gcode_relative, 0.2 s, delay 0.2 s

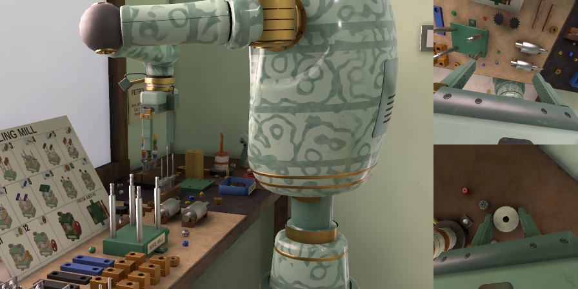R 365 -598 28, 41 -26 -87, -53 -85 0, 48. L 346 118 220, 1 1 -100, 2 -100 -1, 110. Base. Camera -320 1424 491, 36 -91 -19, -93 -37 1

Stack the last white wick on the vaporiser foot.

T1 G91 G1 X0.3 Y-0.1 Z8.4 A0.0 B0.0 C0.0 S40.2
